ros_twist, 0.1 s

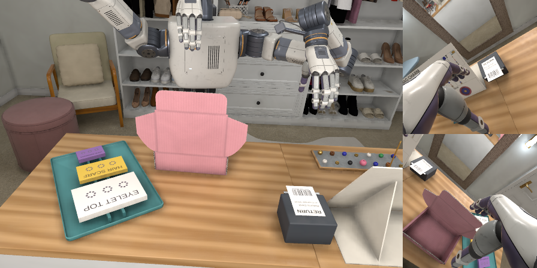R 375 -56 413, 0 1 -100, 100 -1 0, 96, tips 15 -11 123, 21 104 125, 4 105 125, -12 105 122, -28 103 103. L 560 260 304, 0 0 -100, -100 0 0, 96, tips 15 12 123, 21 -106 124, 4 -106 125, -13 -107 122, -28 -104 102. Base. Camera 1300 -114 629, -86 8 -51, 8 100 2

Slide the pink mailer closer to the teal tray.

right_twist: {linear: {x: -0.015, y: 0.038, z: -0.213}, angular: {x: -0.07, y: -0.02, z: -0.13}}
right_gripper: {position: 0.077}
right_thumb: {thumb_x: 0.001, thumb_y: 0.021, thumb_z: 0.003}
right_index: {index_x: -0.001, index_y: -0.035, index_z: 0.005}
right_middle: {middle_x: 0.000, middle_y: -0.013, middle_z: 0.000}
right_ring: {ring_x: 0.000, ring_y: -0.016, ring_z: 0.001}
right_little: {little_x: 0.000, little_y: 0.000, little_z: 0.000}
left_twist: {linear: {x: 0.000, y: 0.000, z: 0.000}, angular: {x: 0.00, y: 0.00, z: 0.00}}
left_gripper: {position: 0.096}
left_thumb: {thumb_x: 0.000, thumb_y: 0.000, thumb_z: 0.000}
left_index: {index_x: 0.000, index_y: 0.000, index_z: 0.000}
left_middle: {middle_x: 0.000, middle_y: 0.000, middle_z: 0.000}
left_ring: {ring_x: 0.000, ring_y: 0.000, ring_z: 0.000}
left_little: {little_x: 0.000, little_y: 0.000, little_z: 0.000}
cmd_vel: {linear: {x: 0.000, y: 0.000}, angular: {z: 0.00}}
